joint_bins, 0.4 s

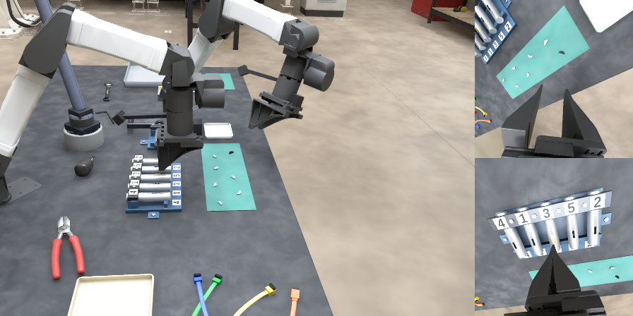R joints 45 31 79 70 90 5, 315 -41 60, 0 0 -100, -64 77 0, 0. L joints 5 36 65 85 70 -5, 413 215 101, -13 -33 -94, 13 93 -34, 40. Camera 926 -707 588, -46 74 -49, 84 55 5

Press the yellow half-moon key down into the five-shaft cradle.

128 126 133 126 128 129 0 128 128 128 128 128 128 136
